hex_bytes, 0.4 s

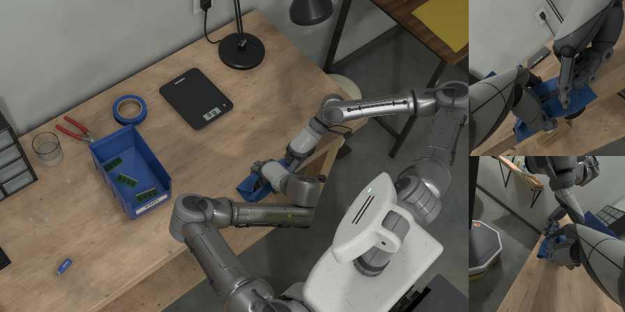R 281 1582 911, -13 98 -12, -73 -18 -66, 0, tips 27 86 102, 31 119 132, 5 43 71, -10 41 64. L 193 1578 856, -13 98 16, 61 21 -77, 56, tips 12 -13 134, 25 -87 136, 6 -85 135, -11 -87 132. Base. Camera 1586, 5 86 51, 100 -5 0

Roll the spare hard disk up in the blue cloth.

800800800800800800FFF8008008008008008008008008008008008007FD80780381480E7FD5707FF81D7F08007E37F88007C57F88007E7800800800800
